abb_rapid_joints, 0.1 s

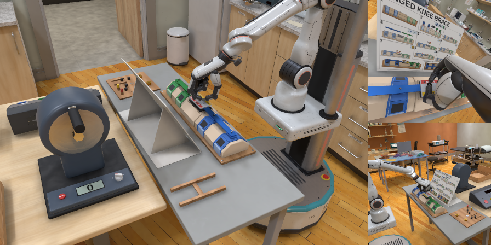R joints -2 -13 128 -32 37 39, 551 2 109, 5 12 -99, 89 -46 -1, 2, tips 25 49 155, 25 83 156, 9 63 91, -14 60 82, -31 59 74. Torso joints 321. Base. Camera 1107 1013 825, -34 -73 -59, -91 41 2
MoveAbsJ [-2.2,-12.6,127.6,-32.4,36.6,38.8], vmax, fine, tool0;
g_MoveTo 2.5;
Set_thumb [24.5,49.2,154.7];
Set_index [25.5,83.2,156.3];
Set_middle [9.2,62.8,91.1];
Set_ring [-14.4,59.6,82.0];
Set_little [-30.9,59.1,74.2];
Set_torso [320.6];
Set_base [0.0,0.0,0.0];

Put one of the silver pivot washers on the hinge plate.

MoveAbsJ [-2.3,-12.6,127.9,-32.6,36.2,39.3], vmax, fine, tool0;
g_MoveTo 0.0;
Set_thumb [24.7,52.9,153.3];
Set_index [26.3,80.0,154.6];
Set_middle [9.2,62.8,91.0];
Set_ring [-14.7,60.0,82.0];
Set_little [-30.4,59.0,74.0];
Set_base [0.1,0.0,0.0];
